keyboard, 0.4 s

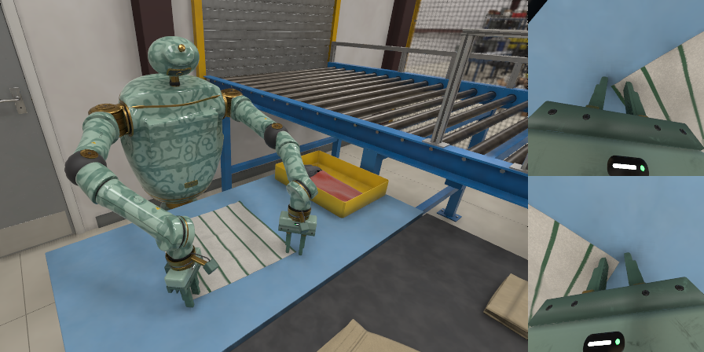R -169 641 545, 11 99 1, -19 3 -98, 30. L 113 641 732, -4 99 -10, -98 -2 18, 30. Base. Camera 655, 1 46 89, 100 -3 0

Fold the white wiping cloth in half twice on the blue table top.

R> d1 r2 w3 i1 x20 L> a4 r2 w1 j1 x20
